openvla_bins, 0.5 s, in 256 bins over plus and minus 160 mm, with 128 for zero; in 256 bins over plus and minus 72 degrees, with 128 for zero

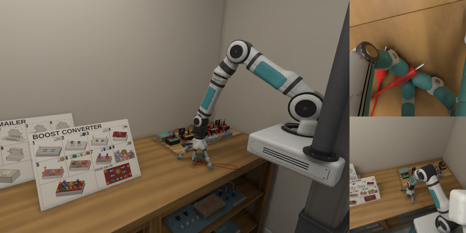R 129 267 1131, -7 97 23, 49 -17 86, 11, tips 0 -12 132, 104 -34 137, 8 11 132, -8 12 132, -103 -33 138. Base. Camera 570, 4 -96 -28

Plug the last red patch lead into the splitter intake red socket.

132 74 126 132 99 119 12 128 127 129 127 129 129 128 128 128 127 128 128 125 126 126 128 128 128
